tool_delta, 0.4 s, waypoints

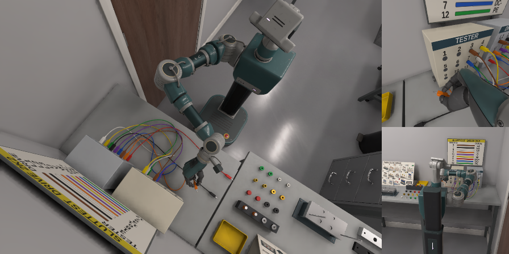R 74 881 13, 19 80 -57, -97 6 -24, 0, tips 15 36 124, 16 57 125, 7 45 63, -10 43 56, -22 41 51. Base. Camera 1003, 6 95 29, 100 -6 0

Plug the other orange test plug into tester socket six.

R475538460471500543501t503525489i505475488m500500500r500500500l500500500 B500500500
